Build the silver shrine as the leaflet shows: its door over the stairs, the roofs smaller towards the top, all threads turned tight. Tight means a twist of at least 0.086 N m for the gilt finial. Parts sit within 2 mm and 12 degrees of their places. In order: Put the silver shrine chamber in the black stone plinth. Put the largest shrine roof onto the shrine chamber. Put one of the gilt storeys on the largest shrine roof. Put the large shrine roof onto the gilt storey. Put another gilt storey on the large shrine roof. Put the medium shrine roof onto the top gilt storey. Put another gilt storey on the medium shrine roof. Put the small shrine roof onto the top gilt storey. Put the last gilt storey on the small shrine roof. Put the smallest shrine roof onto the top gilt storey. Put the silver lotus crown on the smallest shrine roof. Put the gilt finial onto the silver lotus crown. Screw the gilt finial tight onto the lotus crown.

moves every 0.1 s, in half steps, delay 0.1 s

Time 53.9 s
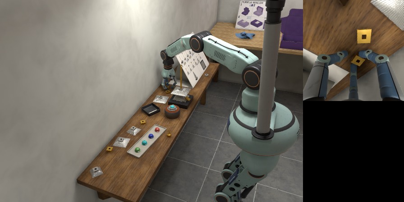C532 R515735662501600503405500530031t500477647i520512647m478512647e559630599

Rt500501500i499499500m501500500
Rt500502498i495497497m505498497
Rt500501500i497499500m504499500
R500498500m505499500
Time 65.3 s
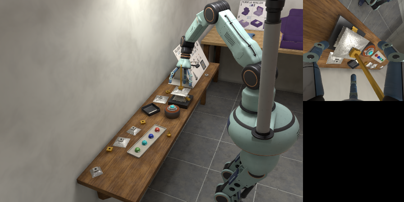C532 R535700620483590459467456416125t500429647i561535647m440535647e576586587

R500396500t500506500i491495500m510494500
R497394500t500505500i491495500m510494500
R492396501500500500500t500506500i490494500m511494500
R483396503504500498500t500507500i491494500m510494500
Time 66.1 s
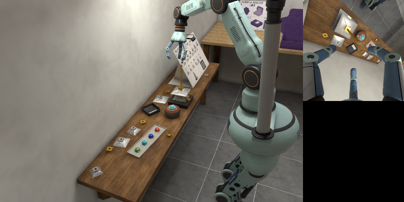C532 R523659623489596474467471410075t500448647i538521645m465520643e577572572

R402508520533496489500t500509499i488494488m510494490
R413544518533496489500t500512493i490495490m504498494
R431572514530496489500t500512490i497499495m503498498
R454592509517498493500t500512488i498499498
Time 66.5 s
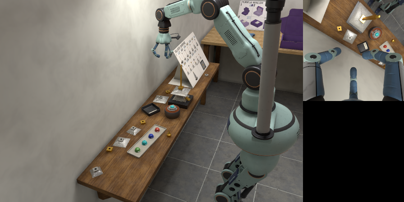C532 R503669628500600498469498405049t500464639i526515633m474515633e565580571

R474604506508500499500t500509494i498499499m502499499
R489608505t500502502i494496498m505498498
R497608500t500496504i499499500m501500500
R500608500t500500497
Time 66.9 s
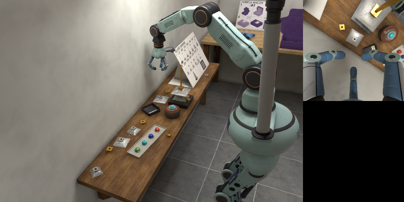C532 R500690628500600500468500405041t500467638i522513632m477514632e558589575

R500606500t500503495
R500606500t500501497i501500500m500499500
R500600500t500501499i497498498m503498498
R500582500t500499500i500501500m500499500
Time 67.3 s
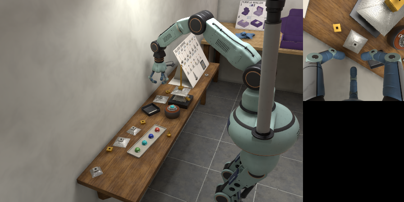C532 R500713628500600500469500405041t500469633i524513632m477513632e553600579

R500558500t500502499i498499499m502499499
R500528500t500503498i497498499m503498499
hold
Rt500501500i503501501m497502501
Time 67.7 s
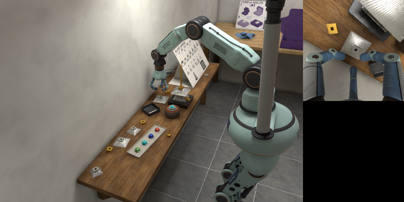C532 R500721628499600500468500405035t500471632i521512631m479512631e551605581

hold
hold
hold
hold
R503520500
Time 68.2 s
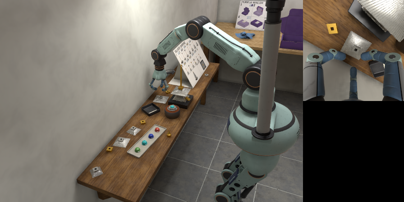C532 R500721628499600500468500405041t500471632i525514632m475514632e551605581

R506542499
R506550499
R503546500
R502538501
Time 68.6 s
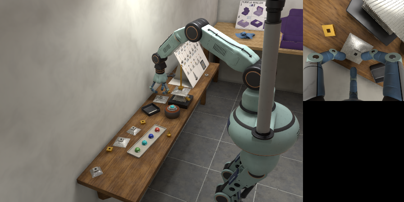C532 R501730628500600500468500405041t500471632i525514632m475514632e549610583

R500528500
R500522500
R500518500
R500510500
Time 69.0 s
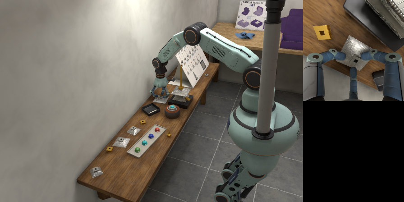C532 R501735628499600500468500405041t500471632i525514632m475514632e549614584

R500504500
hold
hold
Rt500506500i496498500m504498500
hold
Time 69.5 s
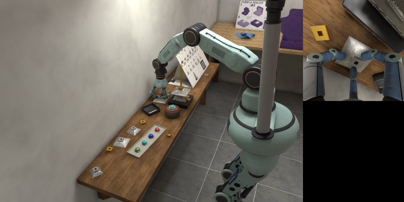C532 R501736628499600500468500405037t500474632i523513632m477513632e548614584

Rm504498500
Rt500503500i496498500m504498500
Rt500502500i496498500m504498500
Rt500502500m504498500
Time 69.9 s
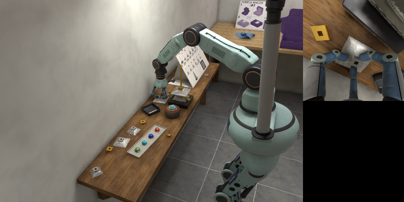C532 R501736628499600500468500405028t500478632i519511632m481511632e548614584

Rt500503500i499499500m500500501
Rt500503500i500501500m499500500
Rt500504500
Rt500504500
Rt500504500
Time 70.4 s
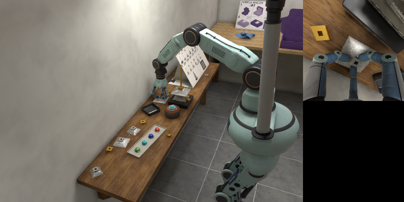C532 R501736628499600500468500405026t500482632i519511632m480511633e548614584

Rt500503500
Rt500503500
Rt500503500
Rt500503500
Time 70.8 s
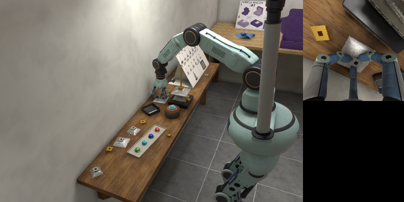C532 R501736628499600500469500405023t500487632i519511632m480511633e548614584

Rt500503500
Rt500501500
Rt500500499i497498499m503499499
Rt500501498i495496497m506497497
Rt500502498
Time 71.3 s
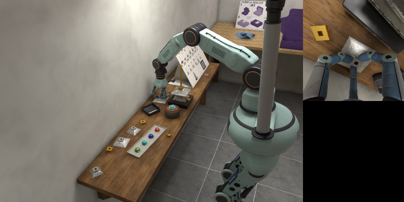C532 R501736628499600500468500405020t500489632i519511632m481510632e548614584

hold
Ri495498498
R500492500i496499499m503499499
R500476500
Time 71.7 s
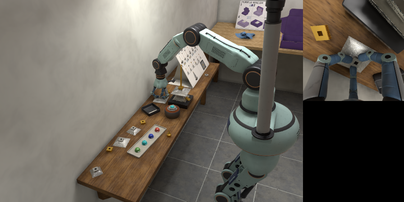C532 R501735628499600500468500405020t500489632i519510632m481510632e549614584

R500462500t500501499
R500454500i496499498m504499498
R500462500
R500480500t500502499i495499497m505498497
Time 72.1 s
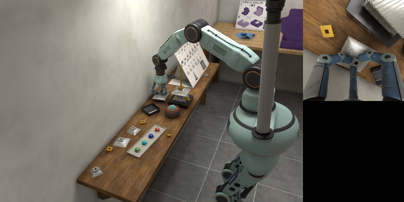C532 R501727628499600500468500405020t500489631i518510632m481510632e550608582

Ri494498497m506498497
hold
hold
R512472504498508499500
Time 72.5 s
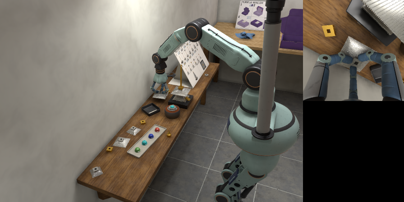C532 R501726628499600500468500405019t500489631i518510632m481510632e550608582

R524440505498516499500
R533418506499524502500
R537414507499532502500
R536410509497536500500t500501500
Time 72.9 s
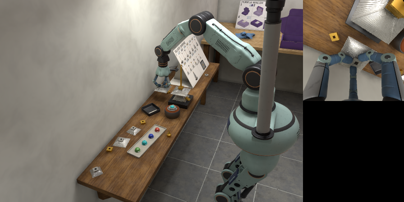C532 R508710630498600500452499412019t500489631i518510632m481510632e557595580

R536410509496534499500
R536410509496534499500i494499497
R536408509497536500500
R537408507497536500500
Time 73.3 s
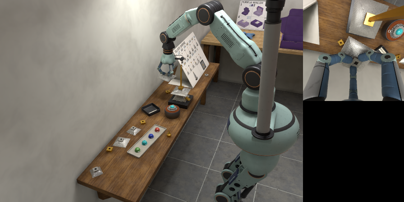C532 R516688632497600498428497431020t500489632i518510632m481510632e566583576

R537408507496534499500
R536410509496534499500
R533414509496532499500
R530426507497528500500
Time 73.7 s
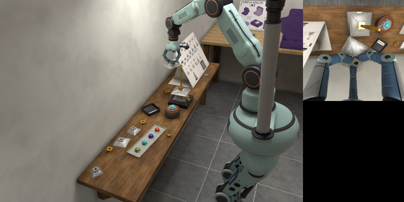C532 R523671633496600496414495448020t500489632i518510632m481510632e574574572

R524444505498522499500
R513470502498512499500
R502490501
hold
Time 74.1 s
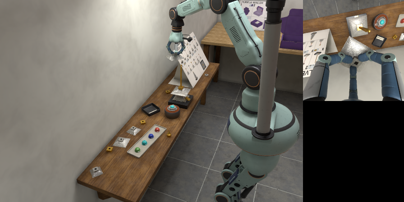C532 R526663634496600496410495458020t500489632i518510632m481510632e577571570

hold
Ri494499496
hold
hold
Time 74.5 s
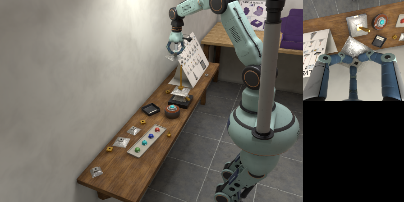C532 R526663634496600496410495457020t500489632i518510632m481510632e577571570

R511500481
R522500459
R526500447
R526502447501498498500
